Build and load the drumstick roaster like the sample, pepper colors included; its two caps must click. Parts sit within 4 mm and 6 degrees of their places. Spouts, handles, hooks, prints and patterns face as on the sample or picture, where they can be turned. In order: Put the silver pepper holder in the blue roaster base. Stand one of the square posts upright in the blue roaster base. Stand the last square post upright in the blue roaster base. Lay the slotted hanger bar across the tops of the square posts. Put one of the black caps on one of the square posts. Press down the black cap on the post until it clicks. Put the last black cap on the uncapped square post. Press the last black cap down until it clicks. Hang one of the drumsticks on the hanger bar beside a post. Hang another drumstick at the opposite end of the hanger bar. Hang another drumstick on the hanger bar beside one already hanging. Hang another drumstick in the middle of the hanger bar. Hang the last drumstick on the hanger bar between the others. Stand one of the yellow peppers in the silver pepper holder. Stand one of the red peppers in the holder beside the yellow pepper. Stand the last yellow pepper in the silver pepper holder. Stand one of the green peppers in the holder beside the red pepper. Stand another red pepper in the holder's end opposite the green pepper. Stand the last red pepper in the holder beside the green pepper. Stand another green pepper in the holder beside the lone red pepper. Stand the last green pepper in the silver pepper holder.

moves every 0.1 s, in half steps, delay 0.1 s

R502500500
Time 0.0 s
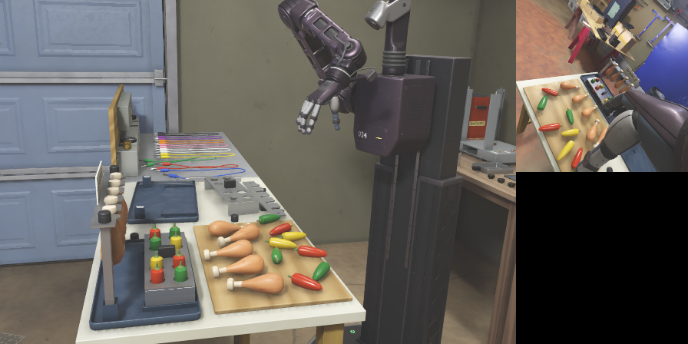C515 R541554550500600500419500442081t513490603i518589604m503590605r489590602l476588586e527483617

hold
Ri501500500r500491501l500498501
Rm501500500r500464495l502480506
Ri502500500m502500500r502446473l505455497
Rr502456456l506448473
Rl504466460
hold
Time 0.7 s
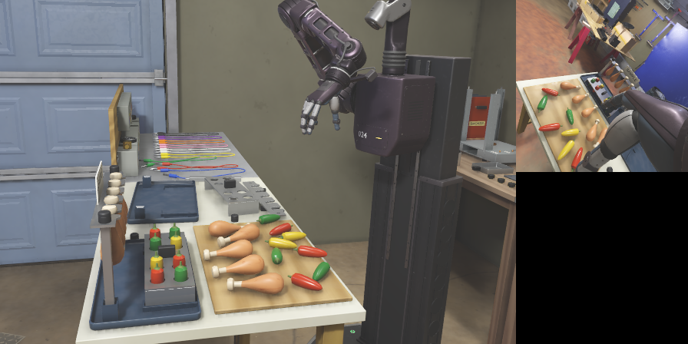C515 R541554550500600500419500442081t513490603i520589604m505590605r491534569l482535574e527483617

Rl500500487
Rr500500498l501500498
Rr500500498l500500498
R498500500502498500500
R494498503504494497500r500500498l500500499
R487498507505490495500l500501499
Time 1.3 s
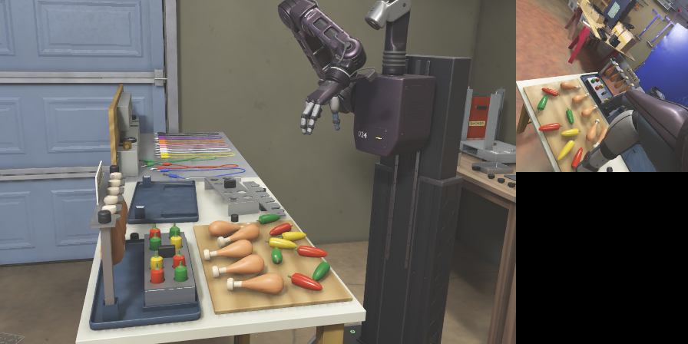C515 R540554550501600501420501441081t513489603i520589604m505590605r491533557l482532551e526483618

R482498510509484492500
R474500515511480492500r500500499
R469500518510476490500r500501499
R461504522510472488500
R454506527510468488500
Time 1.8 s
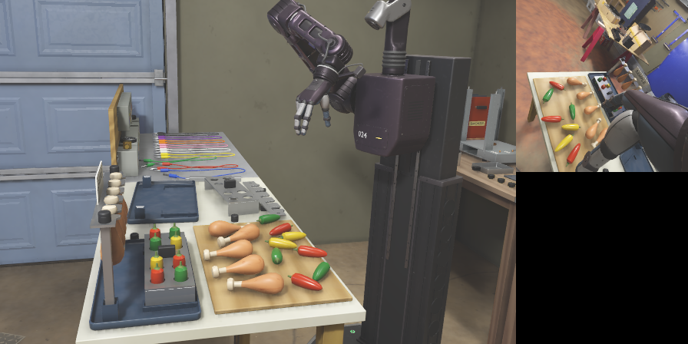C515 R534554555508599510432513428081t513489603i520589604m505590605r491534556l482533550e516489626

R447508533508464488500
R443512540506460489500
R437518545502458487500
R432524550500456490500
R428530557496454493500
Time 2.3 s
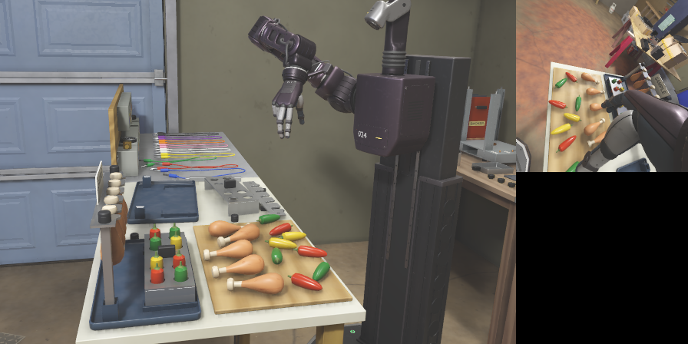C515 R519558565514598517462521410081t513489603i520589604m505590605r491534556l482533550e503504644

R425538564491454496500
R424546572487456496500
R426552580486458501500
R429556587483462505500
R434558590482464510500
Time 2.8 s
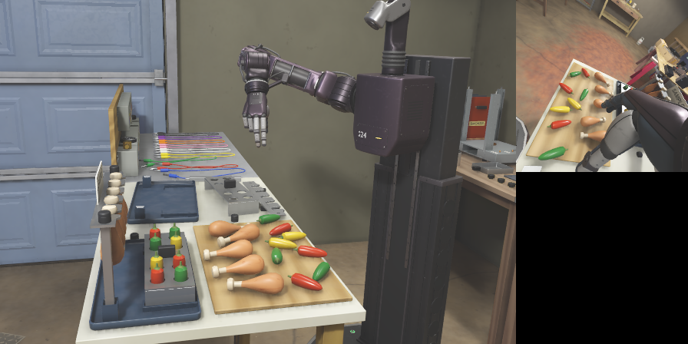C515 R500569584510599510497511401081t513489603i520589604m505590605r491534556l482533550e500526668

R439562595482468514500
R444564601483470518500
R453562603483474520500
R459560604484478523500
R467556604489480525500
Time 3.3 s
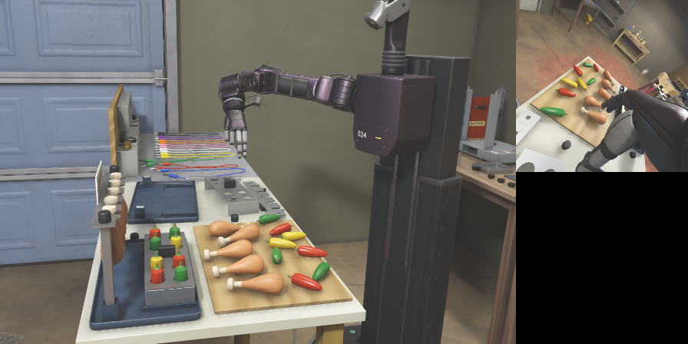C515 R487583606498600497518498402081t513489603i520589604m505590605r491534556l482533550e511540691

R475552601491484524500
R482546595494486524500
R489540588496488523500
R493534579498490523500
R497526568500492518500
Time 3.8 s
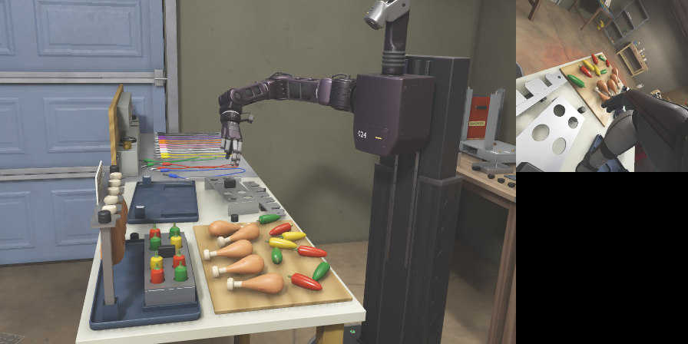C515 R480596632477597488532496405081t513489603i520589604m505590605r491534556l482533550e526545705

R499520555501494516500
R500514543502494512500
R500510529502496508500
R500504512501498504500
hold
